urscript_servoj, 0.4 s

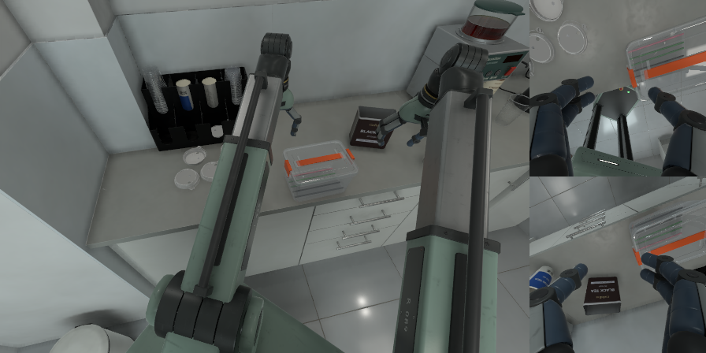R joints -14 110 231 8 -102 -102, 667 16 275, 10 17 -98, -48 87 10, 69, tips 0 -49 146, 12 38 147, -12 38 147. L joints 19 112 129 2 -111 98, 541 328 256, 4 -3 -100, 44 -90 4, 70, tips 0 49 146, 12 -38 147, -12 -38 147. Torso joints 681. Camera 25 42 747, 54 34 -77, 54 -84 0
servoj([-0.2389, 1.9222, 0.231, 0.1456, -1.7856, -1.7847]) # right
rq_move(115) # right
set_thumb([0.000, -0.049, 0.146]) # right
set_index([0.012, 0.038, 0.147]) # right
set_middle([-0.012, 0.038, 0.147]) # right
servoj([0.3277, 1.9628, 0.129, 0.0402, -1.9303, 1.7148]) # left
rq_move(113) # left
set_thumb([0.000, 0.049, 0.146]) # left
set_index([0.012, -0.038, 0.147]) # left
set_middle([-0.012, -0.038, 0.147]) # left
set_torso([0.681])

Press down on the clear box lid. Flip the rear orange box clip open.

servoj([-0.3129, 1.8116, 0.238, 0.2211, -1.5664, -1.9976]) # right
rq_move(166) # right
set_thumb([0.000, -0.032, 0.146]) # right
set_index([0.012, 0.026, 0.147]) # right
set_middle([-0.012, 0.026, 0.147]) # right
servoj([0.2705, 1.8892, 0.097, 0.0680, -1.8474, 2.0622]) # left
rq_move(168) # left
set_thumb([0.000, 0.033, 0.146]) # left
set_index([0.012, -0.026, 0.147]) # left
set_middle([-0.012, -0.026, 0.147]) # left
